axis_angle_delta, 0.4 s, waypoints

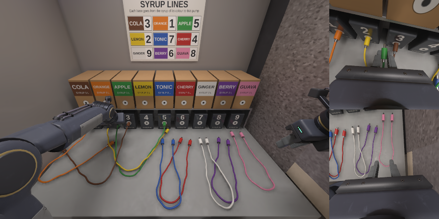R 341 -387 218, 42 0 -91, 0 -100 0, 30. L 607 255 94, 64 8 -77, 13 -99 0, 17. Base. Head 0 31. Camera 61 0 514, 86 0 -52, 0 -100 0

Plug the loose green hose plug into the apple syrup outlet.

right position: 0.0 0.0 0.0
left position: 0.5 -3.1 8.4; rotation: 0.01 0.08 -1.00 6.2; gripper: 0.0
base: 0.0 0.0 0.0
head: -0.1 0.1
